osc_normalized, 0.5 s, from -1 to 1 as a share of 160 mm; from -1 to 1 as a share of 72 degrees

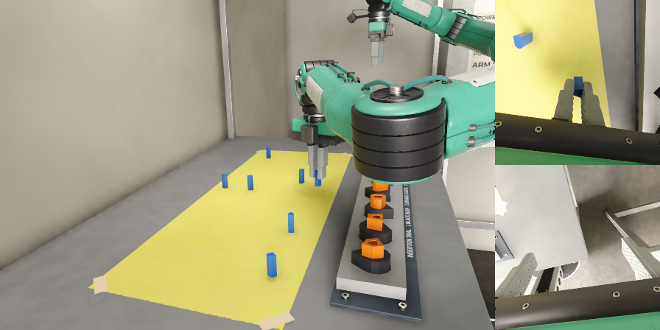R 480 -345 267, 0 0 -100, 0 -100 0, 110. L 526 222 54, 1 1 -100, -95 30 0, 10. Base. Camera 309 1012 326, 43 -86 -29, -90 -43 -5

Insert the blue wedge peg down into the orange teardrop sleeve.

[0.000, 0.000, 0.000, 0.000, 0.000, 0.000, -1.00, -0.612, -0.261, 0.264, -0.001, 0.001, 0.496, 0.99, 0.000, 0.000, 0.000]
